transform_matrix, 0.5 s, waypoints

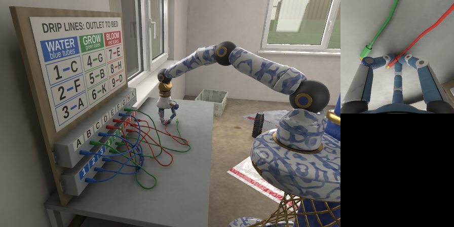R 463 -463 14, 0 1 -100, 100 -2 0, 7, tips 0 -16 146, 7 7 144, -5 6 142. Base. Camera 632 582 529, -17 -90 -40, -98 18 0
matrix: 0.018 1.000 -0.004 0.463 1.000 -0.018 0.006 -0.463 0.006 -0.004 -1.000 0.014; gripper: 0.007; thumb: 0.000 -0.016 0.146; index: 0.007 0.007 0.144; middle: -0.005 0.006 0.142
base: 0.000 0.000 0.000

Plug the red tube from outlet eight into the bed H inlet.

matrix: 0.018 1.000 0.000 0.463 1.000 -0.018 0.008 -0.462 0.008 0.000 -1.000 0.035; gripper: 0.000; thumb: 0.000 -0.001 0.139; index: -0.006 -0.003 0.135; middle: 0.004 -0.002 0.136
